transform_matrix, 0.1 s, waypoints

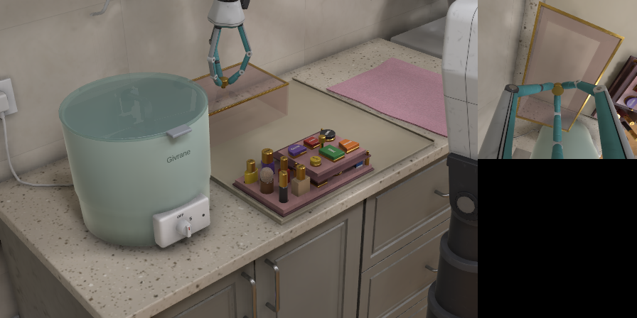R 707 -93 156, 7 6 -100, -94 34 -5, 19, tips 0 -15 197, 14 8 198, -15 8 198. Base. Camera -387 1062 879, 58 -63 -51, -75 -66 -4
matrix: -0.339 -0.938 0.073 0.707 -0.938 0.343 0.056 -0.093 -0.077 -0.049 -0.996 0.156; gripper: 0.019; thumb: 0.000 -0.015 0.197; index: 0.014 0.008 0.198; middle: -0.015 0.008 0.198
base: 0.000 0.000 0.000

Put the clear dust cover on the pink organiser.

matrix: -0.329 -0.942 0.062 0.653 -0.942 0.333 0.052 -0.085 -0.070 -0.041 -0.997 0.197; gripper: 0.032; thumb: 0.000 0.013 0.186; index: -0.023 -0.013 0.178; middle: 0.025 -0.014 0.178
